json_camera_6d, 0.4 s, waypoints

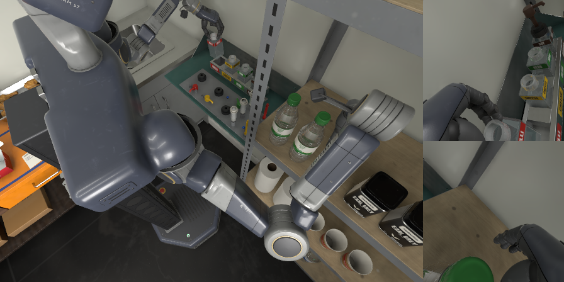R 348 -32 580, 6 49 87, 58 -73 36, 96, tips 15 -12 123, 21 106 124, 4 106 125, -13 107 122, -28 104 102. L 12 -516 1033, 19 47 86, -98 -2 22, 28, tips 15 -24 124, 24 -65 125, 6 -67 125, -10 -42 56, -22 -42 51. Base. Camera 1744, -7 -48 -87
{"right": {"position": [0.348, -0.032, 0.580], "rotation": [-0.811, -0.483, 0.331, 0.582, -0.727, 0.364], "gripper": 0.096, "thumb": [0.015, -0.012, 0.123], "index": [0.021, 0.106, 0.124], "middle": [0.004, 0.106, 0.125], "ring": [-0.013, 0.107, 0.122], "little": [-0.028, 0.104, 0.102]}, "left": {"position": [0.012, -0.516, 1.033], "rotation": [-0.116, 0.883, -0.455, -0.976, -0.016, 0.218], "gripper": 0.028, "thumb": [0.015, -0.024, 0.124], "index": [0.024, -0.065, 0.125], "middle": [0.006, -0.067, 0.125], "ring": [-0.010, -0.042, 0.056], "little": [-0.022, -0.042, 0.051]}, "base": [0.000, 0.000, 0.000]}

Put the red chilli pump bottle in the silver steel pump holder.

{"right": {"position": [0.348, -0.032, 0.580], "rotation": [-0.805, -0.490, 0.334, 0.589, -0.723, 0.360], "gripper": 0.096, "thumb": [0.015, -0.012, 0.123], "index": [0.021, 0.106, 0.124], "middle": [0.004, 0.106, 0.125], "ring": [-0.013, 0.107, 0.122], "little": [-0.028, 0.104, 0.102]}, "left": {"position": [0.027, -0.493, 1.029], "rotation": [-0.150, 0.878, -0.454, -0.965, -0.030, 0.259], "gripper": 0.014, "thumb": [0.016, -0.044, 0.119], "index": [0.023, -0.056, 0.123], "middle": [0.006, -0.057, 0.121], "ring": [-0.010, -0.043, 0.056], "little": [-0.021, -0.041, 0.051]}, "base": [0.000, 0.000, 0.000]}
